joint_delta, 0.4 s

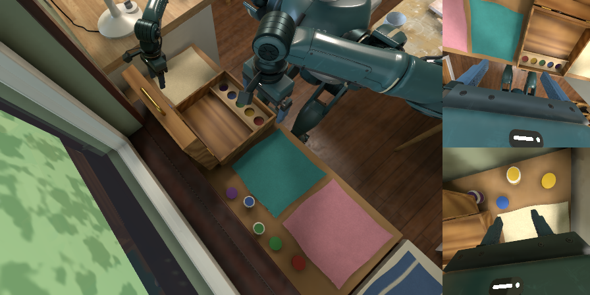R joints 118 53 -119 94 -83 72 -144, 536 -312 132, 25 -1 -97, 1 -100 1, 60. L joints 140 31 -107 94 -48 98 -121, 397 128 330, 0 0 -100, 0 -100 0, 110. Torso joints 263. Base. Camera 635 324 829, -14 -33 -93, -77 63 -10

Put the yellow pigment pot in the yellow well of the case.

R410413494333522432424500 L500499500499501501500500 B500500500
